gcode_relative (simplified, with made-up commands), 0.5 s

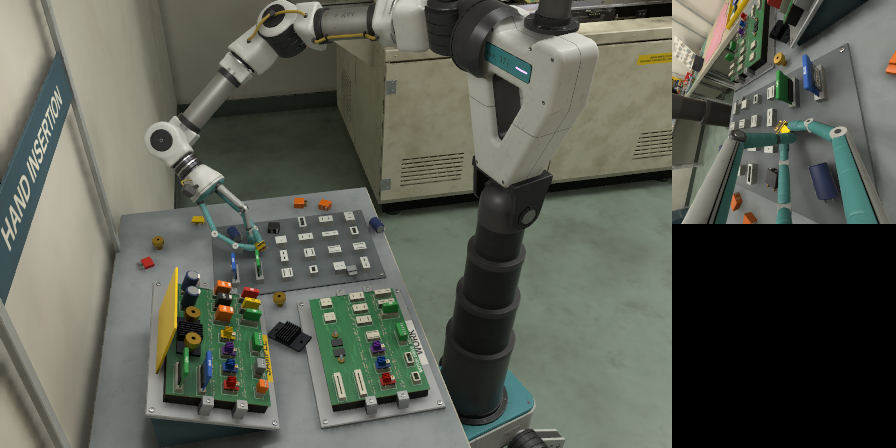R 450 -267 33, -41 65 -64, 34 -54 -77, 14, tips 0 15 189, 12 6 200, -10 6 201. Base. Camera 757 748 892, -35 -71 -61, -89 45 -1

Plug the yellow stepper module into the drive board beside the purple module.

G91 G1 X-3.7 Y-10.5 Z25.6 A-8.3 B1.9 C-1.6 S0.0
